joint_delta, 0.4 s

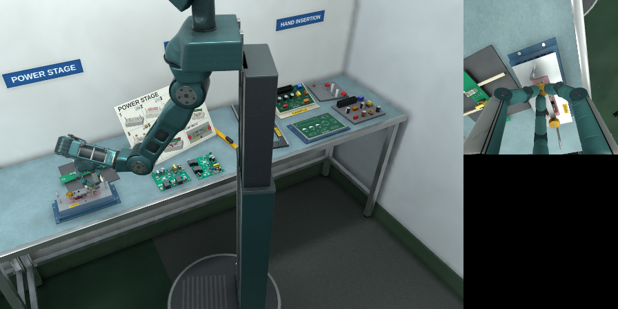R joints 10 27 78 -42 -111 -87, 490 -144 88, 0 0 -100, 44 90 0, 10, tips 0 -11 149, 13 8 151, -12 7 150. Torso joints 741. Base. Camera 27 1038 1145, -5 -78 -62, -100 7 -1

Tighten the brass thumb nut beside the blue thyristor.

R500503486503504507490t500503498i488493493m510494494
